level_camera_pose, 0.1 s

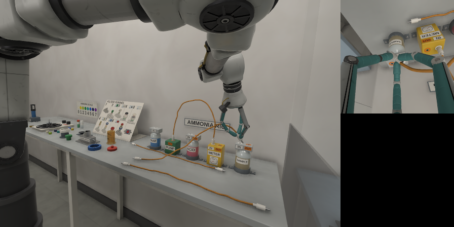R 284 166 636, 31 89 34, -28 -26 92, 10, tips 0 -17 200, 9 3 197, -7 3 196. Base. Camera 358, 0 14 99, 100 -3 0
R571541409531589534472474592010t500500500i500500500m500500500 B500500500

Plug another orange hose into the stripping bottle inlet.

R576538414521585548487454588000t500501500i489498496m509498497
